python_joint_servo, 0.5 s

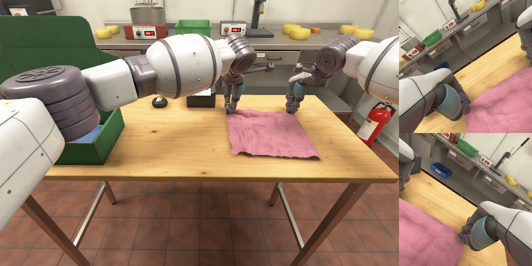R joints 127 52 -92 80 74 -61 34, 926 -364 32, -7 0 -100, 100 -1 -7, 0, tips 19 55 152, 32 62 155, 6 63 153. L joints 124 10 -86 69 58 -76 62, 928 -129 32, -7 0 -100, -100 1 7, 0, tips 18 -47 153, 28 -63 155, 5 -63 153. Torso joints 291. Base. Head 0 37. Camera 261 0 415, 80 0 -60, 0 -100 0
right.servo_j([2.224, 0.903, -1.613, 1.405, 1.287, -1.062, 0.591])
right.gripper.move(0.000)
right.move_thumb(0.019, 0.055, 0.152)
right.move_index(0.032, 0.062, 0.155)
right.move_middle(0.006, 0.063, 0.153)
left.servo_j([2.158, 0.168, -1.505, 1.212, 1.016, -1.326, 1.086])
left.gripper.move(0.000)
left.move_thumb(0.018, -0.047, 0.153)
left.move_index(0.028, -0.063, 0.155)
left.move_middle(0.005, -0.063, 0.153)
torso.move(0.291)
base.move(0.000, 0.000, 0.000)
head.move(-0.001, 0.650)

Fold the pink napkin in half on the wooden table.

right.gripper.move(0.055)
right.move_thumb(0.021, 0.020, 0.153)
right.move_index(0.030, 0.096, 0.154)
right.move_middle(0.005, 0.096, 0.155)
left.gripper.move(0.057)
left.move_thumb(0.021, -0.019, 0.153)
left.move_index(0.030, -0.097, 0.154)
left.move_middle(0.006, -0.096, 0.155)
